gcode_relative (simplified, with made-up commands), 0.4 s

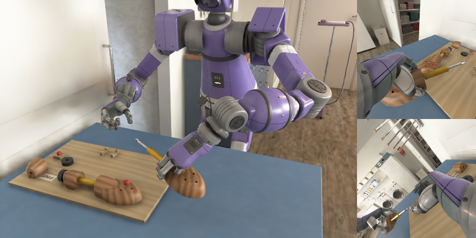R 507 -148 168, 46 86 -21, 88 -47 0, 34, tips 15 22 125, 23 71 125, 6 72 125, -10 40 66. L 583 77 112, -22 -49 -84, -95 31 8, 56, tips 14 -11 125, 23 -80 125, 7 -83 125, -10 -42 56. Base. Camera 1166 415 559, -80 -43 -41, -47 88 -1

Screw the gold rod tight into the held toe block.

T1 G91 G1 X5.9 Y16.5 Z26.4 A-3.8 B6.5 C-1.5 S34.1
T2 G91 G1 X10.3 Y-41.4 Z22.9 A-7.7 B2.8 C-10.5 S41.4
